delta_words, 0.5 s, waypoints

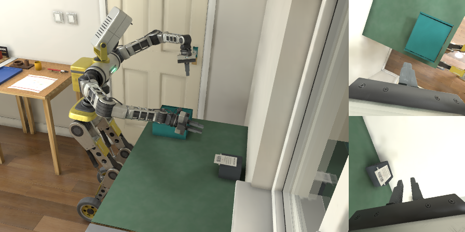R 175 893 1397, 96 17 -22, 17 -99 -3, 21. L 122 810 1900, 13 96 -23, -99 14 2, 0. Base. Camera 1124, 2 51 86, 100 -5 0

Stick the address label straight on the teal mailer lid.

R right 18 up 1 near 19 tipnear 1 tipright 3 close 3 L left 3 up 4 away 7 tipleft 1 B500500500
